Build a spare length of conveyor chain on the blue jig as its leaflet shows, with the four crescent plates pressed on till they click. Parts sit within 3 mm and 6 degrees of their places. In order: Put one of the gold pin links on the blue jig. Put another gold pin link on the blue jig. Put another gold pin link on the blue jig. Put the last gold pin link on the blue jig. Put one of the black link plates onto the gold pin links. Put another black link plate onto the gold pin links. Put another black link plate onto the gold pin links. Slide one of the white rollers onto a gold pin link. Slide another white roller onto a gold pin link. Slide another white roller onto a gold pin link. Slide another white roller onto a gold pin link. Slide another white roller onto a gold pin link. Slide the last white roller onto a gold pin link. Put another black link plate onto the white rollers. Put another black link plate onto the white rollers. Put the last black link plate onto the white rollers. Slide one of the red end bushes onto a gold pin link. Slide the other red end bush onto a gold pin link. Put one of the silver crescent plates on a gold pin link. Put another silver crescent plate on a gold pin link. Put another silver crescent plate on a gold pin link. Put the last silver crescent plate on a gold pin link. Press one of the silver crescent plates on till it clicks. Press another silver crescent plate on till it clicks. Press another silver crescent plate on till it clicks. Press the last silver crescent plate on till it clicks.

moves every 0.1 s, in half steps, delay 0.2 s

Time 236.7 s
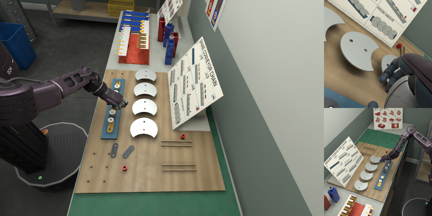C552 R467654369503600503599498485020t513517590i514562591m505536562r492533555l482533550e423582312

Re510480508
Re509478510
Re509480510
Re506484507
Re504488506
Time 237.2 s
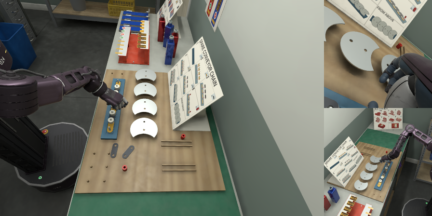C552 R467655369503600503599498485020t513517590i514562591m505536562r492533555l482533550e426576315

R497498501e503492503
Re502494501
hold
hold
hold
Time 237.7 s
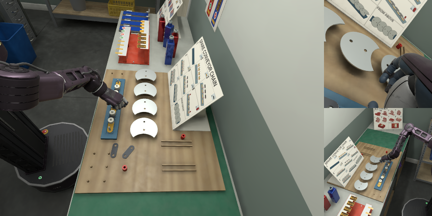C552 R467655369503600503599498485020t513517590i514562591m505536562r492533555l482533550e427574316

hold
R508492482500506500500
R518490458500512500500e482514464
R526490433500518500500e473528445
R533494416500524500500
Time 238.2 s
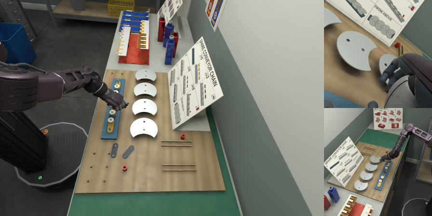C552 R469654363503600504598498480020t513517590i514562591m505536562r492533555l482533550e425575313

R537498407500528500500
R539508408502528501500
R538510410502528501500
R537514412500528500500
R533516421500524500500
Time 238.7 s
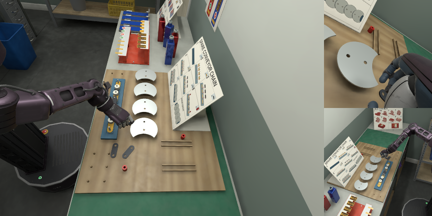C552 R479655339503600504590499456020t513517590i514562591m505536562r492533555l482533550e418579302

R529518432500518500500
R519518449500512500500
R512514466500508500500
R506508485
R502502496
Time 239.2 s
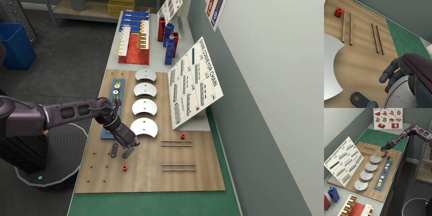C552 R485659326502600504584500446020t513517590i514562591m505536562r492533555l482533550e417582300

hold
hold
R497508501
R497518501
R499530502
R499536502
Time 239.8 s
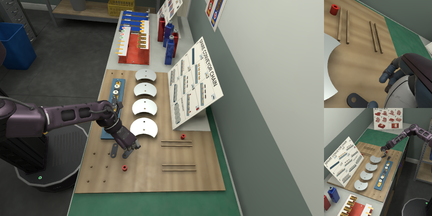C552 R485661325502600504584500445020t513517590i514562591m505536562r492533555l482533550e417583301

R499538502
R499534502499498497500
R497530501
R497526501
R497520501
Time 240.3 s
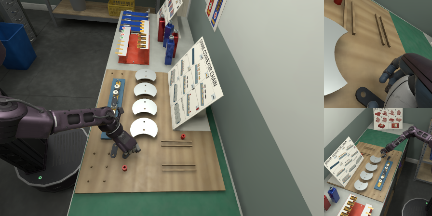C552 R485670325503600504584499446020t513517590i514562591m505536562r492533555l482533550e419588303

R497514501
R499506502
hold
hold
hold
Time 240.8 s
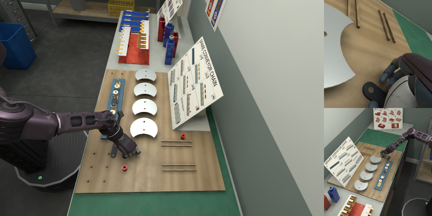C552 R485674325503600504584499446020t513517590i514562591m505536562r492533555l482533550e419590305

hold
R497500501
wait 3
Rt501505500i501495500
hold
hold
Ri500496500
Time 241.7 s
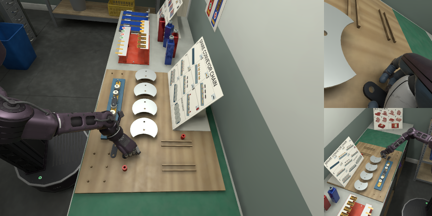C552 R485675325503600504584499446015t514520590i514558591m505536562r492533555l482533550e419590305

Rt500501500i500496500
Rt500498500i500496500
Rt500496500i501496500
Rt500501500i500499500
Rt500505499i500498499m500500499r500501499l500500499
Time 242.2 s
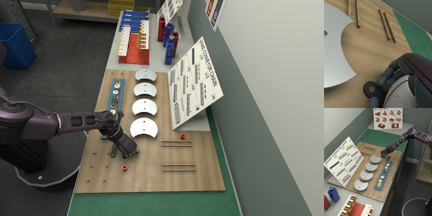C552 R485675325503600504584499446012t514520590i515553591m505536562r492533555l482533550e419590305

Rt501508498i501496498m500500497r500500497l500500498
Rt500501499i500498499m500500501r500501500l500501500
Rt500502499i501494498m500500499r500500499l500500499
Rt500505498i501492497m500500498r500501498l500500498
Rt500506498i501491497l501500498
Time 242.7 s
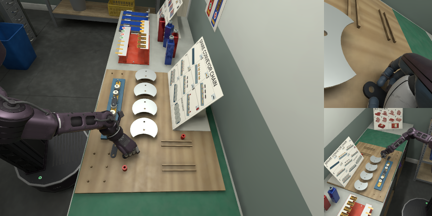C552 R485675325503600504584499446011t514521591i515554592m505536561r492534554l482533549e419590305

Rt500507497i502491496m500500497l501501498
Rm500500497r500500498l501501498
Rr500500498
hold
Rm500500498r500500498l500500498
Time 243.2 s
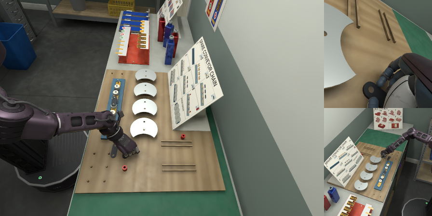C552 R485674325503600504584499446011t514522591i516554592m505536556r492534551l483534546e419590305

R499496502
R499492502
R499482502m500501498r500501498l500501499
R497474501502502501500
R497466501
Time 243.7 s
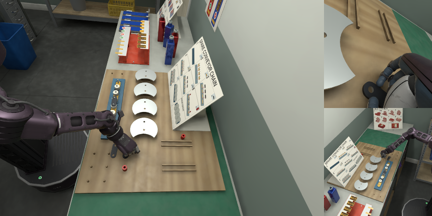C552 R485672325503600504584499446011t514522591i516554592m505537554r492535548l482534544e419589304

R499462502
R499460502
R499460502
R496460505500498500500
R493460506499496502500
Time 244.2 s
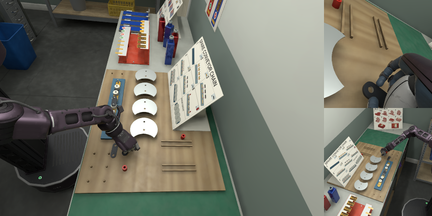C552 R486663325503600505584500445011t514522591i516554592m505537553r492535548l482535543e417585301

R488464519500492500500
R480470531500488500500
R472474545500482500500e493484491
R465482552500476500500e496486494
R462488560500474500500
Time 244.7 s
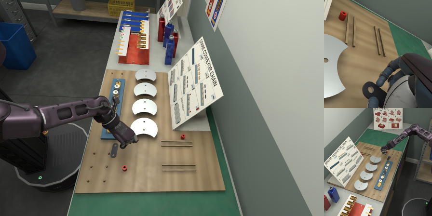C552 R482656331502600505588500453011t514522591i516554592m505537553r492535548l482535543e415581298

R462492560500474500500
R462496560500472500500
R459498561500472500500
R462500560500472500500
R462502560500472500500e509498510
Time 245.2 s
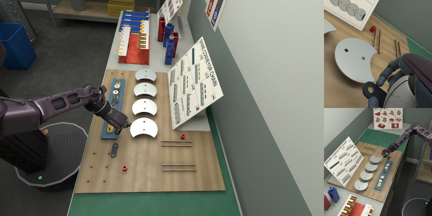C552 R471654348502600505597499478011t514522591i516554592m505537553r492535548l482535543e415581298

R462504560500474500500e512496514
R462506560500476500500
R464514554500478500500
R469520548500482500500
R476524536502488501500
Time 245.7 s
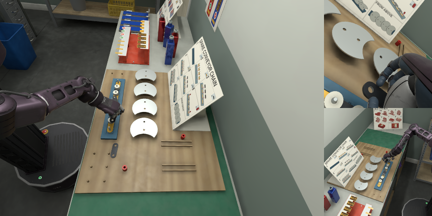C552 R463656361501600505600499498011t514522591i516554592m505537553r492535548l482535543e418582302

R486524522
R493518510500498500500
R496508505
hold
hold
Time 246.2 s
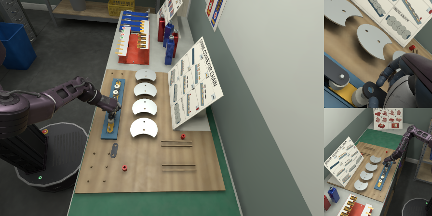C552 R460661366500600505600499504011t514522591i516554592m505537553r492535548l482535543e420585305

hold
R497502501
R497506501498502499500
R498508499
R498510499498502499500
R497512501
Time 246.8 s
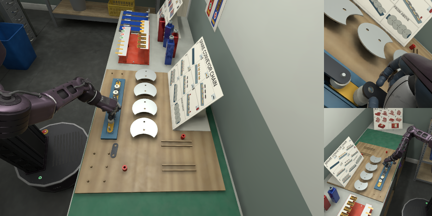C552 R460662366501600505600499503011t514522591i516554592m505537553r492535548l482535543e421586306

R497512501500502500500
R497510501
R497506501
hold
R499500502
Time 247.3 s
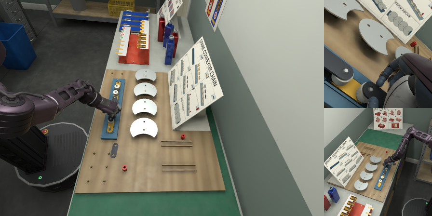C552 R460665366501600504600499502011t514522591i516554592m505537553r492535548l482535543e421587306

hold
hold
Rt500505498i500493497r500501499
Rt500502499i500498499r500500499
Rt500499500i500501500r500499500
Rt500496500i501503500r500499500
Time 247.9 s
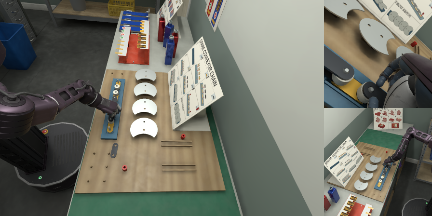C552 R460665366501600504600499502011t515522592i515554592m505537553r492536547l482535543e421587306

Rt499494500i500506500
Ri499508500m500499504r500500502l500499501
Rt499497499m500500505r500499505l500498505
Rt500500499i499503499m500500506r500499504
Ri499501499m500500505l500499502
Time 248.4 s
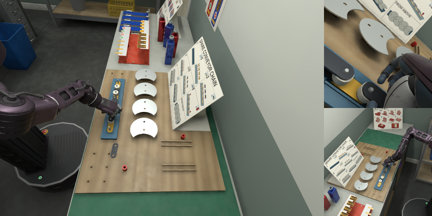C552 R460665366501600504600499502021t514516591i515562592m505537557r492534550l482533546e421587306

R497492501m500499504r500500502l500500501
R497484501l500500501
R499472497m500500502e498482495
R501464492r500500502l500500501
R505462474l500500501
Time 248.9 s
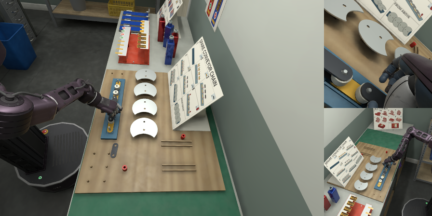C552 R460662366501600504600499502020t514517590i514562591m505536562r492534553l482533548e421586306

R511464455500502500500r500500502l501500502
R517474429500504500500
R520486411500504500500
R520500400499506502500e449492446
R520508400e453496456
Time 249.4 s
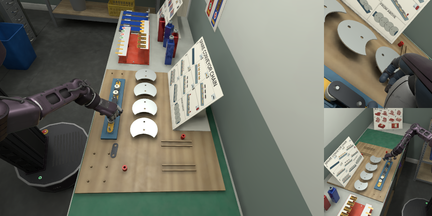C552 R464655349501600505600499499020t514517590i514562591m505537563r492534555l483533550e412581294

R521514409500504500500e459496463
R517518423500504500500
R514518441500504500500
R508516460
R503510482
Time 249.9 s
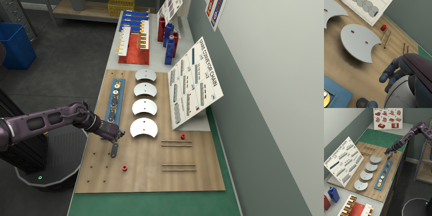C552 R468659328500600505600500496020t514517590i514562591m505537563r492534555l483533550e403581287

R500504496
hold
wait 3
R499508502
R498520504
R498530504
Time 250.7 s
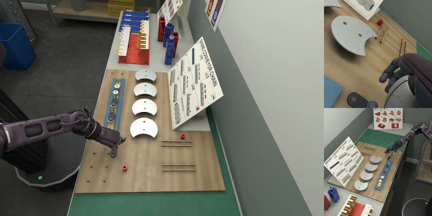C552 R468661327500600505600500496020t514517590i514562591m505537563r492534555l483533550e403581286

R499536502
R500536500
R499534502
R499530502
R499526502
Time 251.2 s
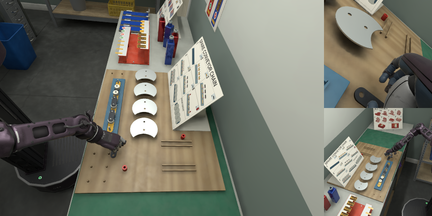C552 R468669327500600505600500496020t514517590i514562591m505537563r492534555l483533550e406585289

R498520504
R499514502
R497508501
hold
hold
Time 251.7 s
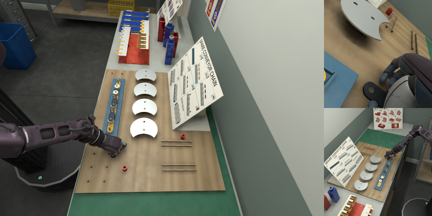C552 R469675327500600505600500496020t514517590i514562591m505537563r492534555l483533550e407587291

hold
Rt500505500i500495500
hold
hold
Ri501495500
Ri501495500
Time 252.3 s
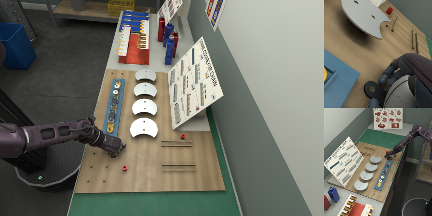C552 R468675327500600505600500496014t514521590i514558591m505537563r492534555l483533550e407587291

Rt500498500
Ri500499500
Rt501501499i500498499m500500499l500500499
Rt500504499i500497499m500500497r499500498l500500498
Rt501505499i501496499
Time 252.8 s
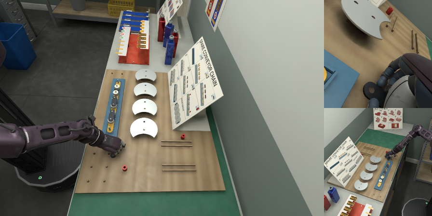C552 R468675327500600505600500496012t514520590i515554591m505537562r492534555l483533550e407587291

Rt500505499m500500497r500500497l500500498
Ri501494498m500500497l500500498
Rt500506498r500500498
Ri500493497m500500497r500500498l501500498
Rt501507497i501492496r500500498
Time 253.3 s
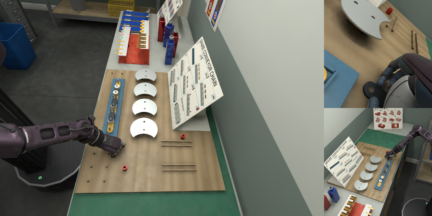C552 R468675327500600505600500496011t514522591i515554592m505537557r492534552l482533547e407587290

hold
Rm500500498r500500498l500500498
R500498500
R500492500
R499484502t500507497m500501498r500501498l500501499
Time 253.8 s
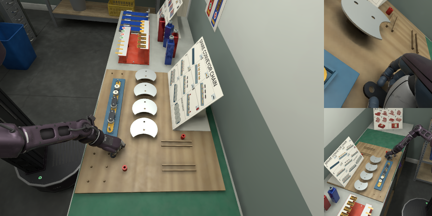C552 R468675327500600505600500496011t515522591i515554592m505537555r492534549l482533545e407587290

R499474502
R499468502
R499464502
R499462502
R499460502r499501499l500501499
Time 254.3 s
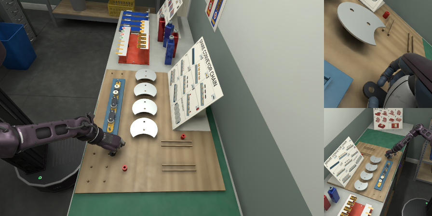C552 R469667327500600505600500496011t515522591i515554592m505538553r492534548l482534544e405585288

R498460504
R497462507
R496466520
R493474536
R493480552500498500500
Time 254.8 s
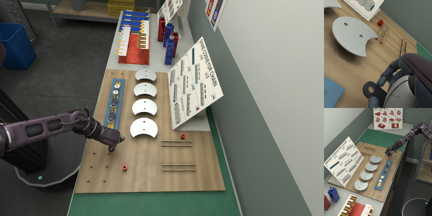C552 R468658329500600505600500495011t515522591i515554592m505538553r491535547l482535543e402582286

R491484562e526492520
R489488567
R490488570
R489492571500498500500
R489496571
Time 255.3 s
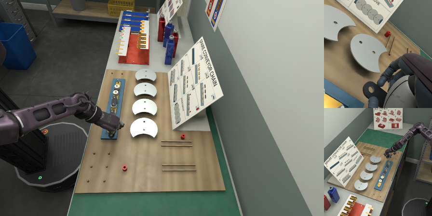C552 R466655344500600505600500496011t515522591i515554592m505538553r491535547l482535543e409581291

R490498570500498500500
R490498570
R488498569500498500500e535500545
R488498569e535500550
R489498571e535500552
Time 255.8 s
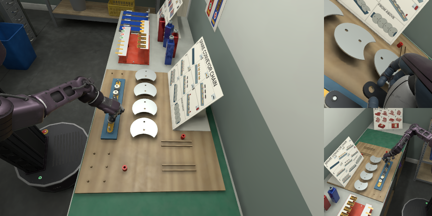C552 R464654361500600505600500498011t515522591i515554592m505538553r491535547l482535543e418582302

R489498571500498500500e532502553
R490498570
R489500567500498500500
R488502569
R488502569t499507496r500501500
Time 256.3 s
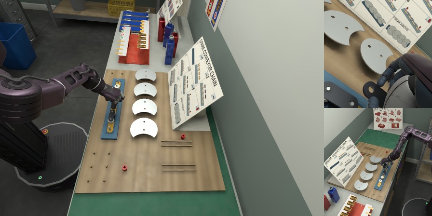C552 R462654379500600505600500499011t515522591i515554592m505538553r491535547l482535543e427583316

R488502569500498500500
R488500571e517506562
R488504569e515506563
R488508569e512508564
R490514565e508514558
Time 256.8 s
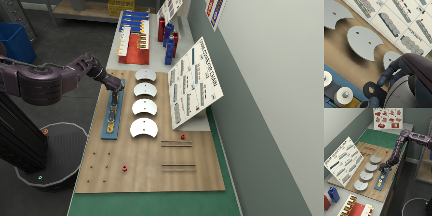C552 R460655397499600505600501500011t514522591i515554592m505538553r491536547l482535543e432585332

R491518557501498498500e506512559
R491520542e504502547
R494520526e502498531
R498514510e500502515
R498506504e500504506
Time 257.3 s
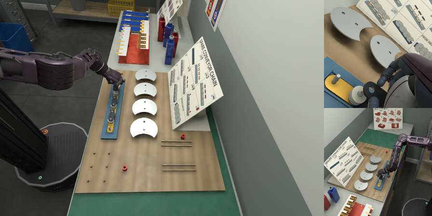C552 R458660410500600505600500501011t514522591i515554592m505538553r491536547l482535543e433587345

Re500500500
hold
hold
R497502501
R496506500502500501500
R496508498504502502500
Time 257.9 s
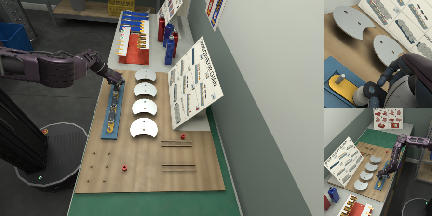C552 R458662410500600505600500501011t514522591i515554592m505538553r491536547l482535543e433587346

R496510498
R497512501502500501500
R497510503
R499508502
R497506501
